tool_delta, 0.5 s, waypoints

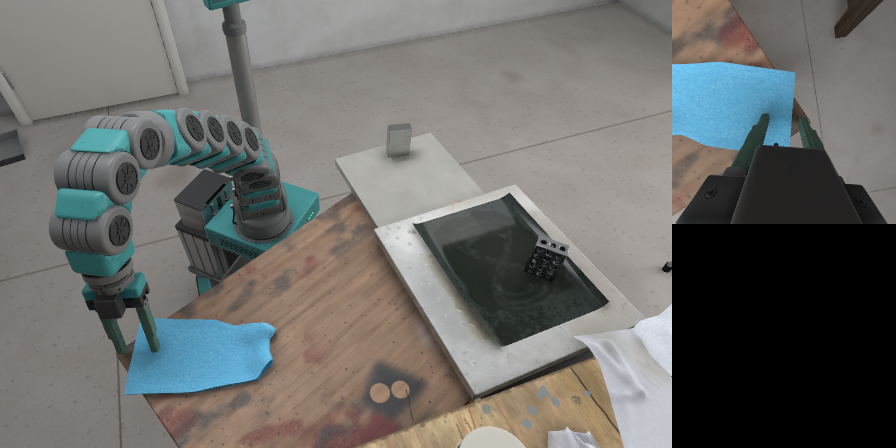R -338 706 371, 2 97 -25, -100 1 -6, 44. Camera 1508, -1 74 67, 100 1 0

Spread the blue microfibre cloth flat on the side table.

R497500512500500500500
